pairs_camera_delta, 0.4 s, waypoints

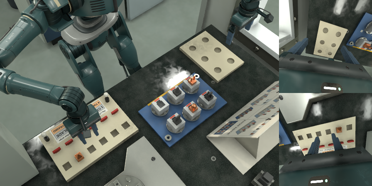R -175 152 1030, 12 64 76, -79 53 -31, 40. L 405 -241 1205, 3 53 85, -76 56 -33, 110. Base. Camera 1085, -2 -53 -85

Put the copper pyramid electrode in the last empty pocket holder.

R: position x=-53 y=+42 z=+3 rotation rx=-0.3 ry=-0.1 rz=+0.1 | L: position x=+1 y=+1 z=+0 rotation rx=-0.2 ry=+0.2 rz=+0.0 | base forward=+0 left=+0 turn_left=+0.0
